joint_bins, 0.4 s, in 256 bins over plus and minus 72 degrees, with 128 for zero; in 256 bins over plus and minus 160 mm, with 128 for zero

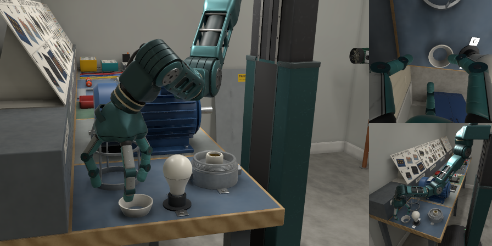R joints -46 40 71 -40 -100 -112, 487 325 71, 0 -1 -100, -84 55 -1, 84, tips 0 -51 152, 43 25 153, -43 25 152. Torso joints 644. Base. Camera 670 1007 387, -40 -88 -27, -91 41 2

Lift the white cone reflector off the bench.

130 117 144 139 141 102 145 128 128 128 128 128 128 128 128 128 128 128 128 128
